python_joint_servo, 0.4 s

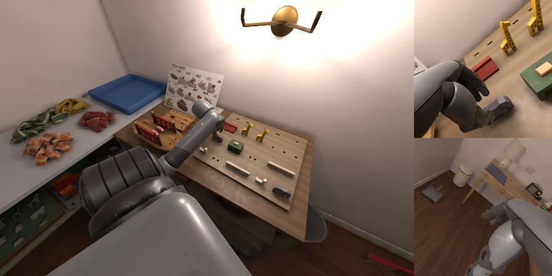R joints 82 120 -67 119 -101 95 -95, 421 -437 341, 0 0 -100, 36 -93 0, 96, tips 17 -13 122, 29 106 123, 6 107 125, -18 107 121. L joints -5 28 15 116 22 -80 14, 491 465 87, 0 0 -100, -96 -29 0, 27, tips 17 -25 123, 25 -69 125, 6 -69 125, -13 -40 66. Torso joints 657. Base. Head 52 46. Camera 100 63 613, 43 55 -72, 78 -62 0
right.servo_j([1.431, 2.089, -1.164, 2.079, -1.769, 1.660, -1.651])
right.gripper.move(0.096)
right.move_thumb(0.017, -0.013, 0.122)
right.move_index(0.029, 0.106, 0.123)
right.move_middle(0.006, 0.107, 0.125)
right.move_ring(-0.018, 0.107, 0.121)
left.servo_j([-0.082, 0.495, 0.264, 2.028, 0.391, -1.391, 0.253])
left.gripper.move(0.027)
left.move_thumb(0.017, -0.025, 0.123)
left.move_index(0.025, -0.069, 0.125)
left.move_middle(0.006, -0.069, 0.125)
left.move_ring(-0.013, -0.040, 0.066)
torso.move(0.657)
base.move(0.000, 0.000, 0.000)
head.move(0.899, 0.799)

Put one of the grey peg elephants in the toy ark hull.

left.servo_j([-0.110, 0.469, 0.244, 1.996, 0.366, -1.326, 0.243])
left.gripper.move(0.013)
left.move_thumb(0.017, -0.031, 0.124)
left.move_index(0.024, -0.059, 0.125)
left.move_middle(0.006, -0.060, 0.125)
